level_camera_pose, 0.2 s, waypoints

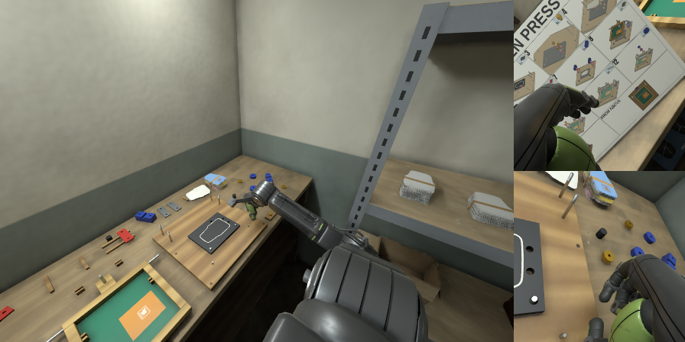R -27 565 577, -1 100 4, -33 -4 94, 10, tips 17 29 106, 18 64 107, 6 43 74, -10 40 66, -21 39 59. L -460 449 -199, 1 100 0, 49 0 -87, 96, tips 15 12 123, 21 -106 124, 4 -106 125, -13 -107 122, -28 -104 102. Base. Head -54 31. Camera 1418, 0 52 85, 100 0 0
R493641394499600504467496594010t500500500i500500500m500500500r500500500l500500500 L385612200501600500549500413096t500500500i500500500m500500500r500500500l500500500 B500500500 E500500

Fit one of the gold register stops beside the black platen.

R500642397500600505479496598010i500501500m500501501r500500499l500500499
